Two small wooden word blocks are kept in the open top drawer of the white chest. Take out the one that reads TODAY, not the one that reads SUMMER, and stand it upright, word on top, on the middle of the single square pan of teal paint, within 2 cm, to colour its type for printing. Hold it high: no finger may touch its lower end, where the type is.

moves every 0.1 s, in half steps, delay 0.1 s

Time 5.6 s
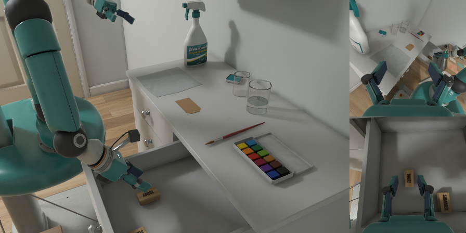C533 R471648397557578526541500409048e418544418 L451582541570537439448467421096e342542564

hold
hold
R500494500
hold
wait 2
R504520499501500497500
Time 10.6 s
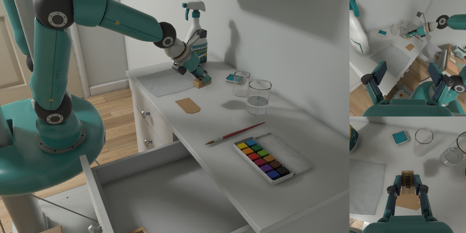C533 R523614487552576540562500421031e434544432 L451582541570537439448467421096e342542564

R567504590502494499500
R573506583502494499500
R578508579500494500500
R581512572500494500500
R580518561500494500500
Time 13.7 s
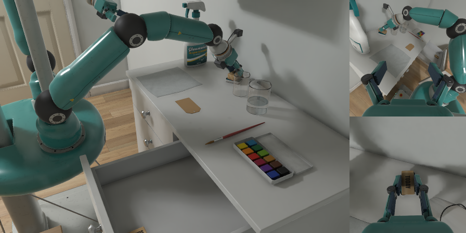C533 R556626518548576544567500426031e467566458 L451582542570537439448467421096e342542564

hold
hold
R497498499500500500517
hold
hold
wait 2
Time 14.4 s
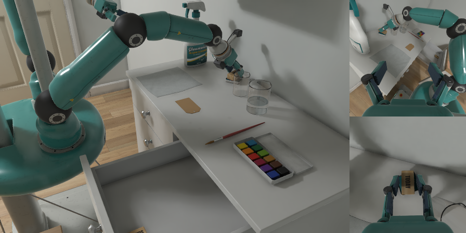C533 R556627518548576544567500426048e467566458 L451582542570537439448467421096e342542564

hold
R494480496
R487452488
R473430474500500500532
R456424459
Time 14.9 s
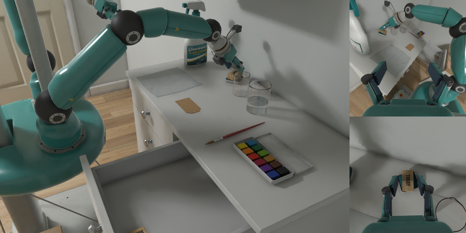C533 R553618515548576544567500426048e463561455 L451582542570537439448467421096e342542564

R450430455500500500540
R457446461500500500540
R471466475500500500529
R487484490
hold
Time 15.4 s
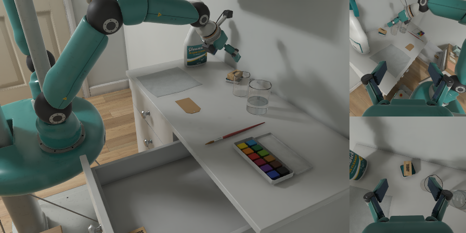C533 R544606507549575544567500426096e453552447 L451582542570537439448467421096e342542564

hold
hold
hold
hold
hold
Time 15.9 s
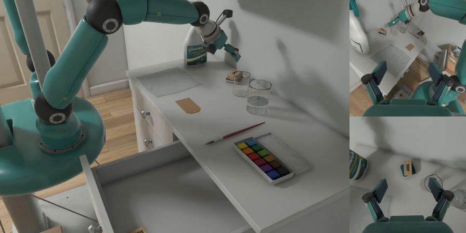C533 R544606507549575544567500426096e453552447 L451582542570537439448467421096e342542564

hold
hold
hold
hold
hold
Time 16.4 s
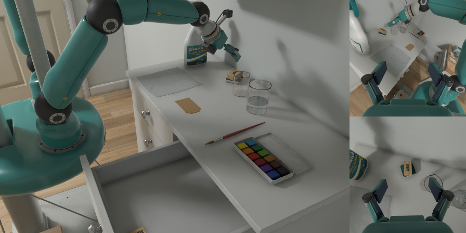C533 R544606507549575544567500426096e453552447 L451582542570537439448467421096e342542564

done
